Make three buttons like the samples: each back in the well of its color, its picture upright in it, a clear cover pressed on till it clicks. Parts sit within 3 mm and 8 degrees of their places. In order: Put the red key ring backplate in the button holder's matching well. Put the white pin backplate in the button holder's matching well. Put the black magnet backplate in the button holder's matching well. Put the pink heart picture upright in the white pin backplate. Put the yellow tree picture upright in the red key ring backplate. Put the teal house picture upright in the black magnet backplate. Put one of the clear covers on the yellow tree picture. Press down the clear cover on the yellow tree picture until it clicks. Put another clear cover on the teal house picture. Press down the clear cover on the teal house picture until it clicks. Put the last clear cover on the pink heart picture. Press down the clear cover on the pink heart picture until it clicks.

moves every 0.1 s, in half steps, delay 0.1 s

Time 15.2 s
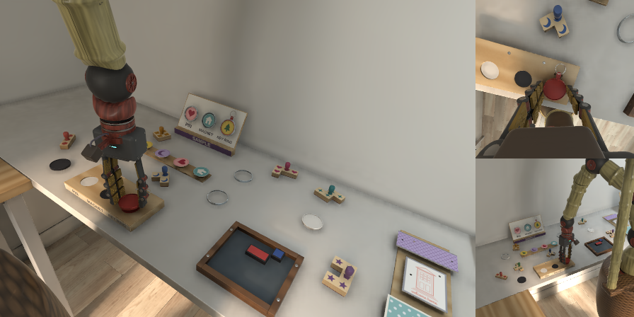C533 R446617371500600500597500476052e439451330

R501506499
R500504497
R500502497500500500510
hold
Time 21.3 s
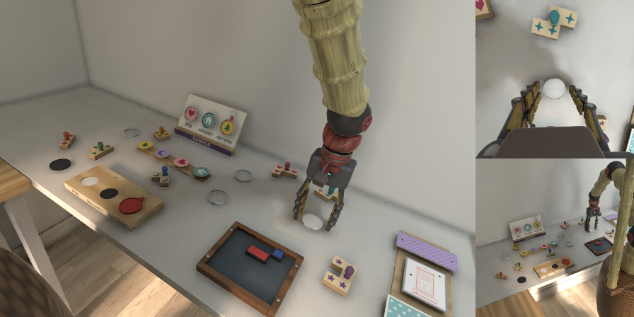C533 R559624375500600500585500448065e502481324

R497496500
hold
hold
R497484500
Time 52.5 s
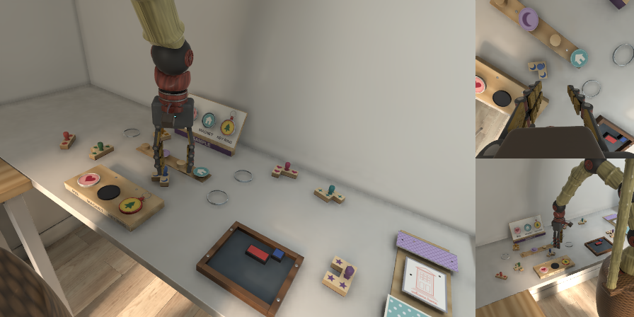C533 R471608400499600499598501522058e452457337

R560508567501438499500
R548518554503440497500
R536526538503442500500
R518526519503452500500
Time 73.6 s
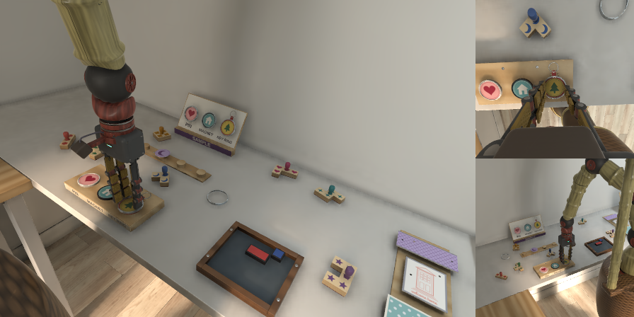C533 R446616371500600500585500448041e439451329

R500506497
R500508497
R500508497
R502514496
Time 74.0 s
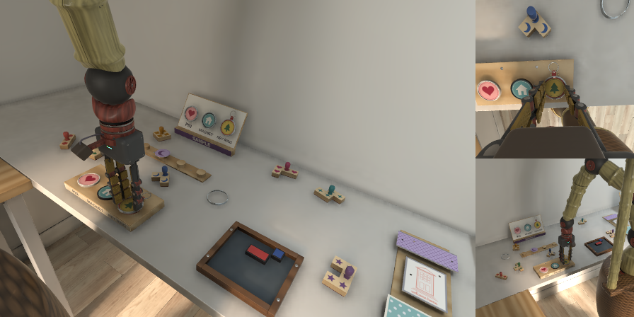C533 R445617371500600500585500448041e439451330

R502518496
R502522496
R502524496500500500497
R502524496500500500507
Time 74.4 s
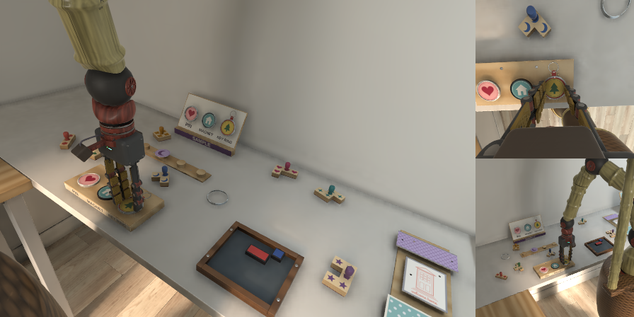C533 R446617371500600500585500448043e440452331

hold
R500514497
R500506497500500500521
R501496499
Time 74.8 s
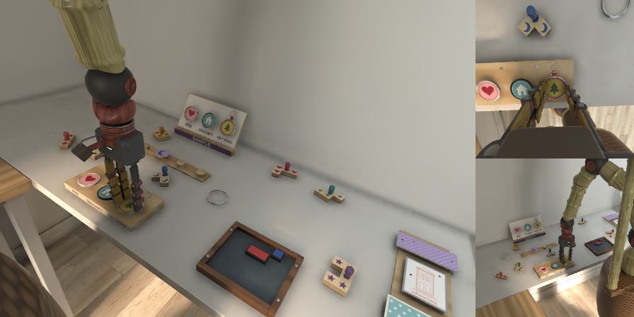C533 R445617371500600500585500448043e440452331

R501488499
R500486497
hold
hold
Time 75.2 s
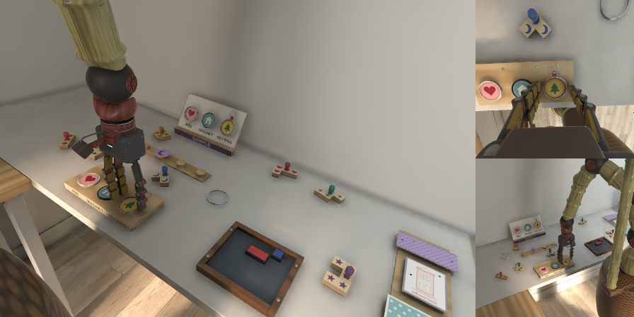C533 R446616371500600500585500448065e439450329

hold
R501484499
R506470500500500500505
R525462506
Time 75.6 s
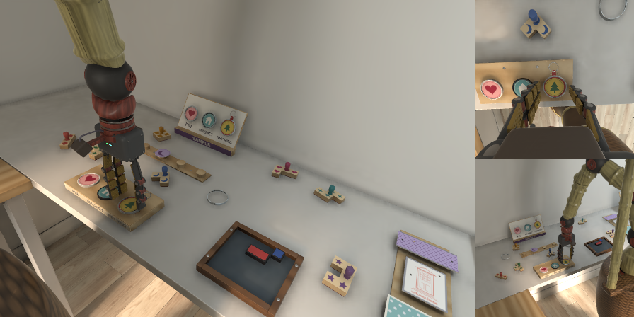C533 R446613371500600500585500448065e439449327

R549466517
R577476529
R596488539
R605494542
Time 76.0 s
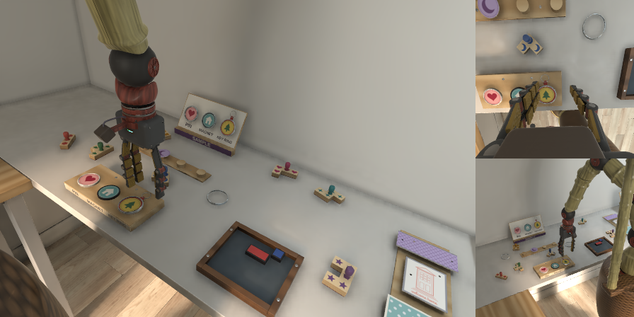C533 R461608377499600500585501448070e447448327

R603498540
R603498540
R602500539
R594512536
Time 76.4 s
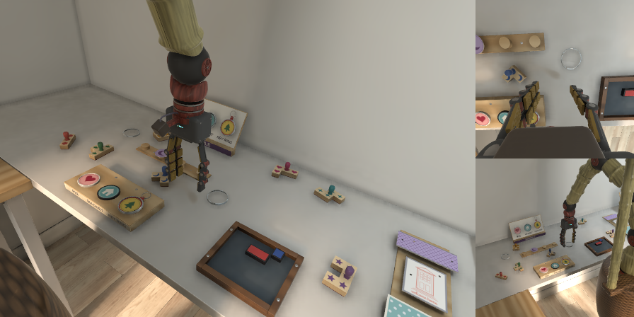C533 R484608386499600500585501448070e460454330

R580524529
R555536520
R531540512
R511534503
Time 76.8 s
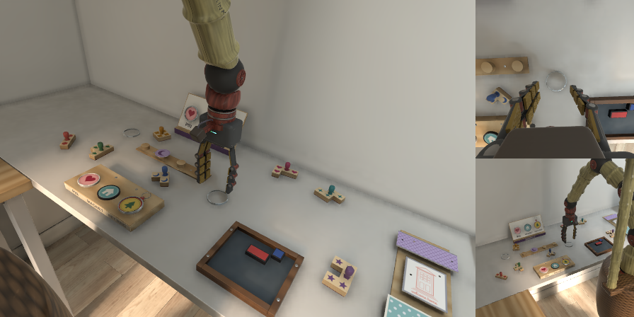C533 R497616391499600499585501448070e468463335

R501520499
R500508497
R500502497
R500500497
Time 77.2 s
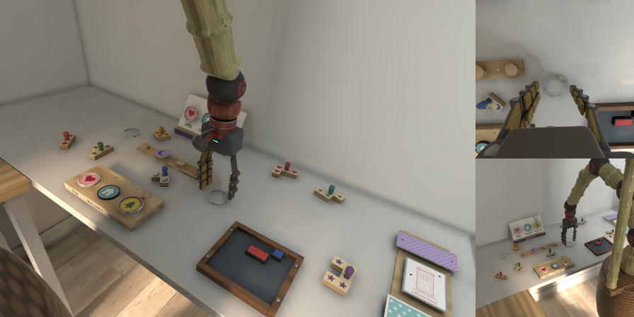C533 R497619391500600500585500448070e468465336

hold
hold
hold
R500508497
R499518499
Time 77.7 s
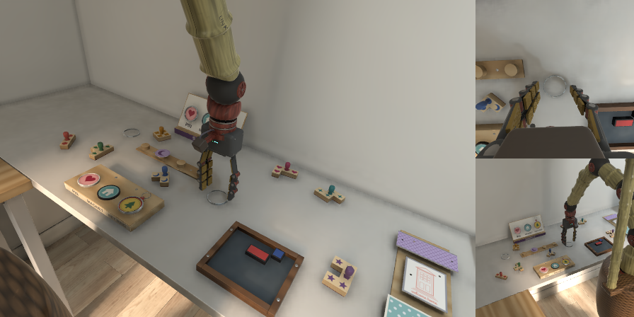C533 R497620391500600500585500448070e469466337

R499520499
R501514499
R500508497
R499504496500500500484
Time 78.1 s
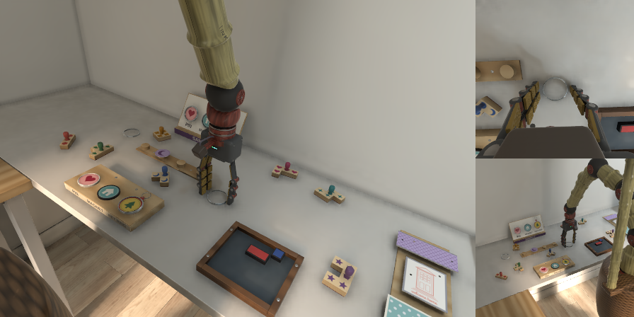C533 R497625391500600500585500448070e469469338

R500500497
R503498497
hold
hold
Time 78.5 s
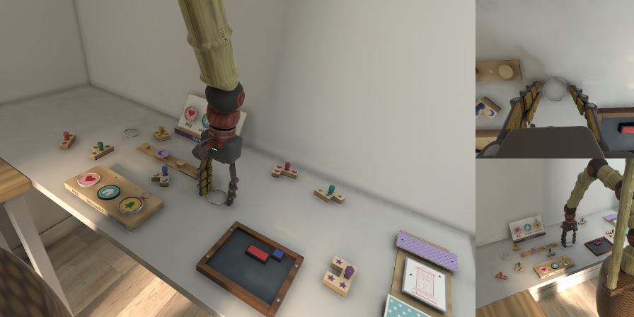C533 R497625391500600500585500448062e470469338

hold
hold
R500486494
R499472496500500500495
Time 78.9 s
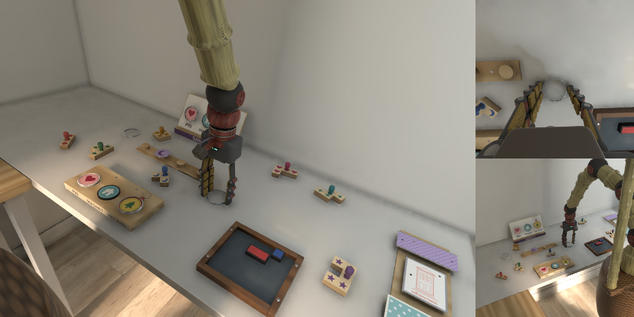C533 R497624391500600500585500448057e469468338

R494450497
R485436495
R458434490
R430444486
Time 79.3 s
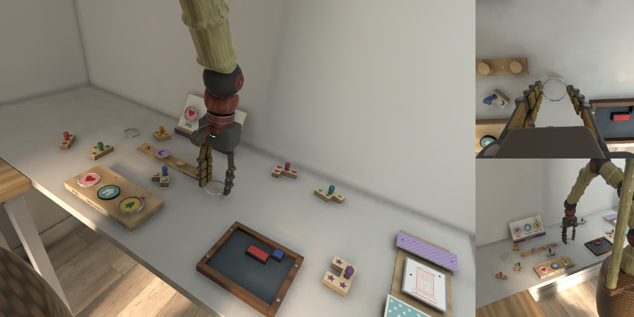C533 R493613391500600500585500448057e464459333

R410466483
R402484483
R400496481
R402496483
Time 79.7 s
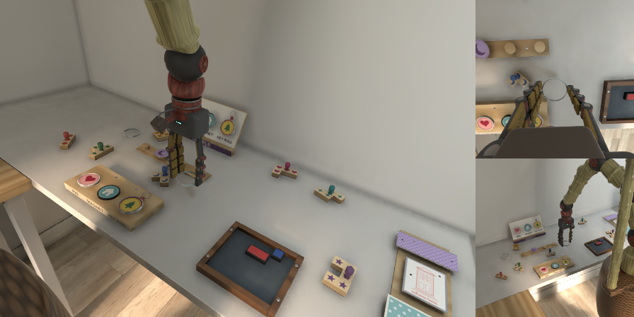C533 R472608388501600500585499448057e452452331

R402496480
R399498480
R400498481
R402498483
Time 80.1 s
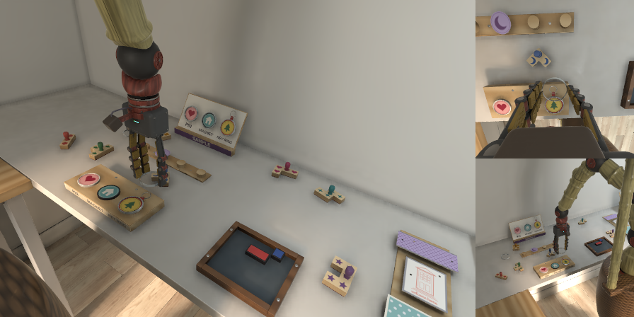C533 R450608384501600500585499448057e440449330

R407502483
R417508485
R434518488
R452526490
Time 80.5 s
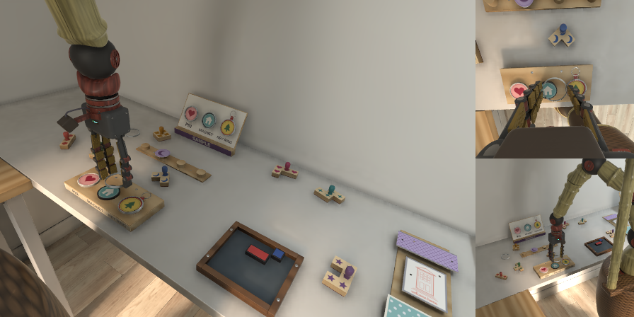C533 R432611381501600500585499448057e430450331

R475528494
R493524496
R502514496
R501504499
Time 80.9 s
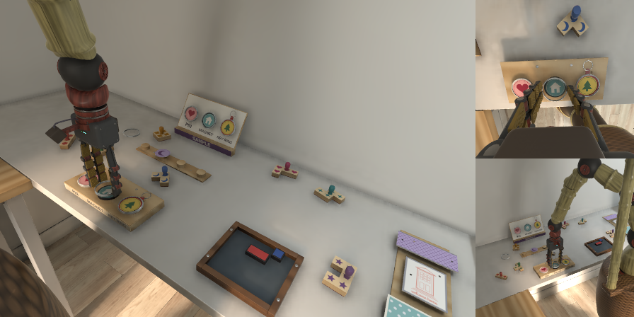C533 R428616381500600499585500448057e429453334

hold
R500498497
hold
hold
hold
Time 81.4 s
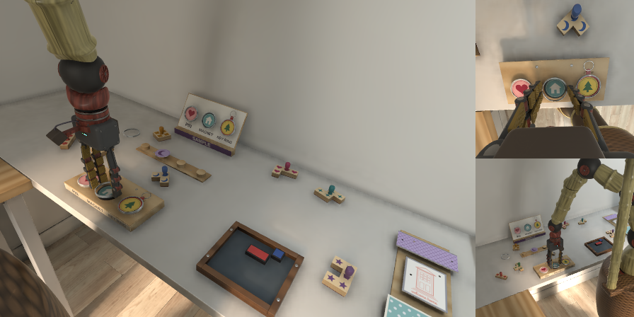C533 R428617381500600500585500448057e429454334

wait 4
R501500499
R503502497
R503502497
R500500497
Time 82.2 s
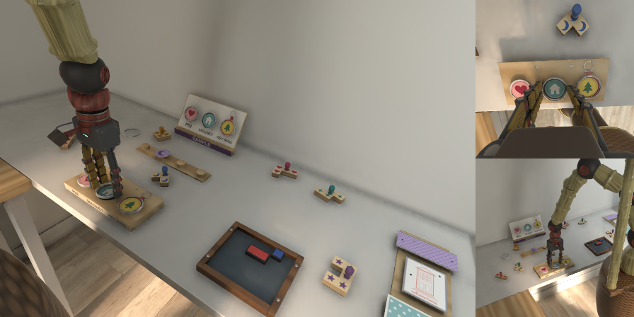C533 R429618381500600500585500448057e429454334

R500500497
R500500497
hold
R500498497500500500510
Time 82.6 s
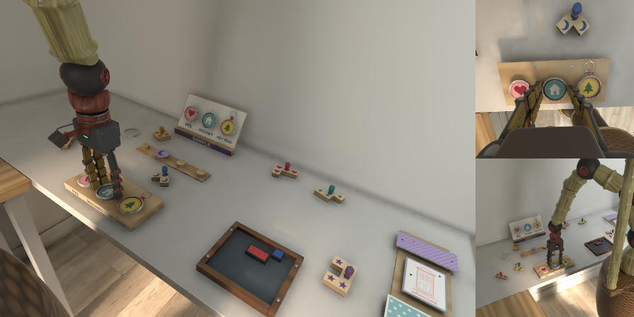C533 R429618381500600500585500448057e429455335

R500498497500500500508
hold
hold
hold
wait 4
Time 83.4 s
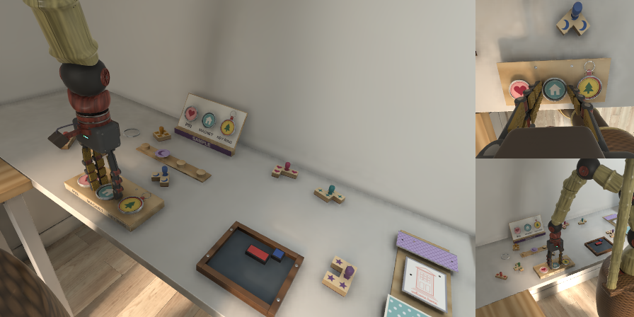C533 R429618381500600499585500448064e429455335

hold
hold
hold
R500486497501500499489
R500478497501500499476
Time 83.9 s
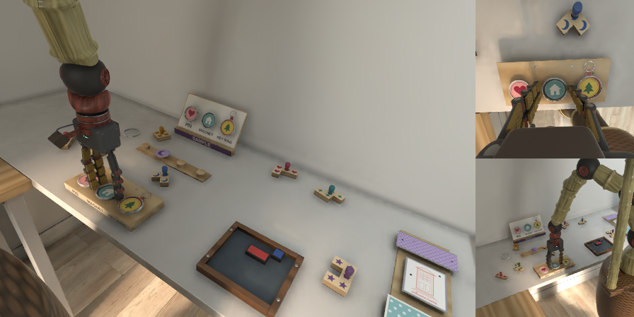C533 R429618381500600500585500448065e429454334

R500482497
hold
R500496497
hold
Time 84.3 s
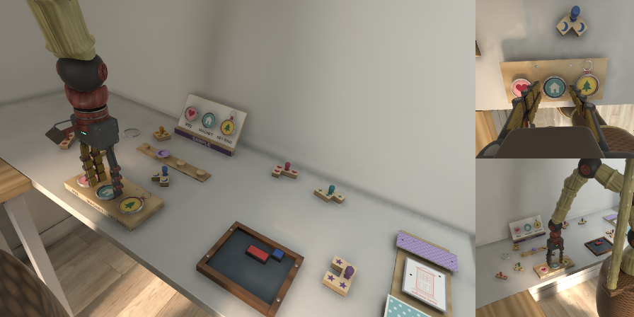C533 R429616381501600500585500448058e428453333

hold
hold
hold
R500498497
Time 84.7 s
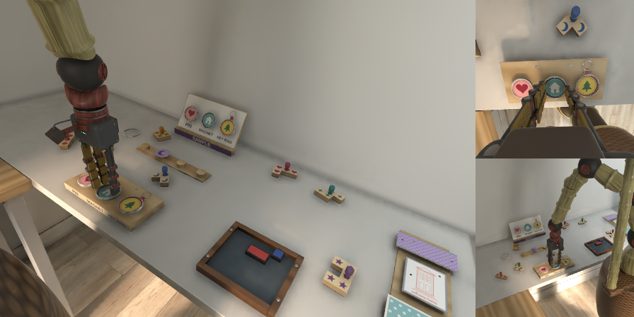C533 R428616381501600500585500448041e428453333

R500502497
R500506497
R501508499
R500508497
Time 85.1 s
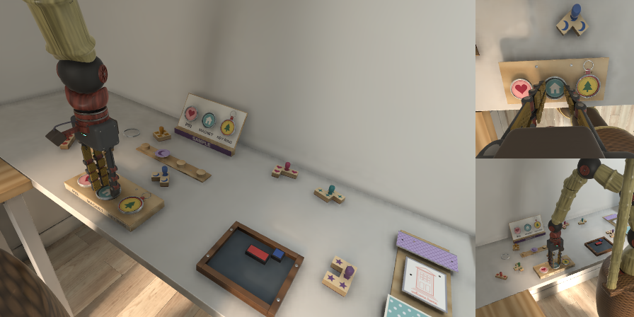C533 R428617381500600500585500448041e428454334

R502514496
R502518496
R502520496
R500524494
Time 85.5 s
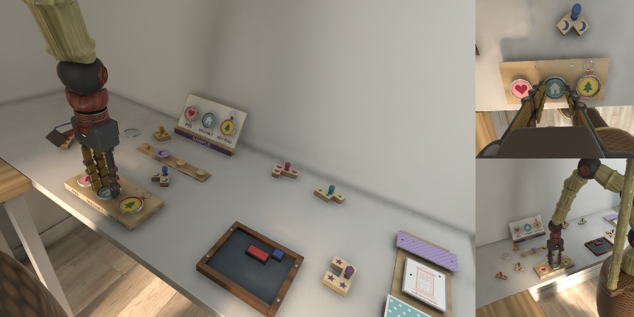C533 R428617381500600500585500448042e429454335

hold
Re503514524
R502516496
R502506496499500501522
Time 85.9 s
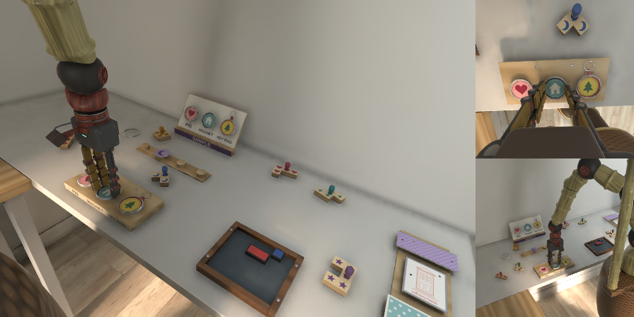C533 R428617381500600500585500448042e428454335

R502496496
R502488496
R502486496
hold
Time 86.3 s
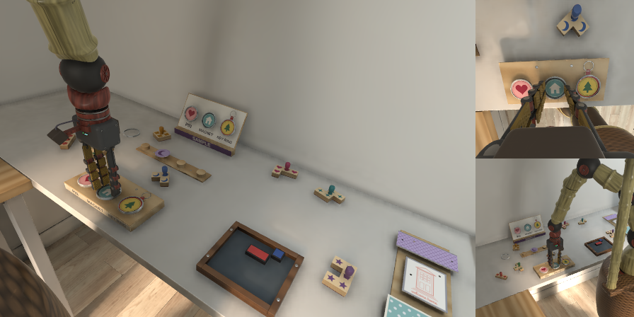C533 R429616381500600499585500448049e429453334

hold
hold
hold
hold
R499484499
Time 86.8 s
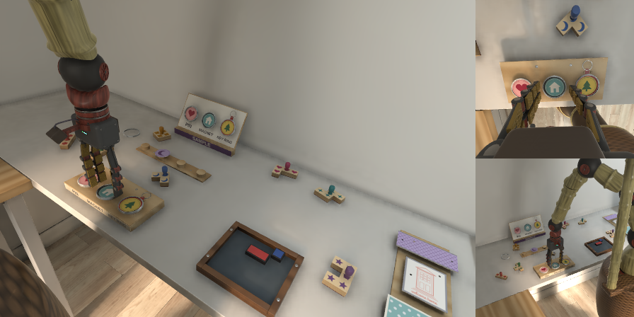C533 R429616381500600499585500448065e429453334

R499470501501500499505
R496464523
R493466548500500500500
R486478579
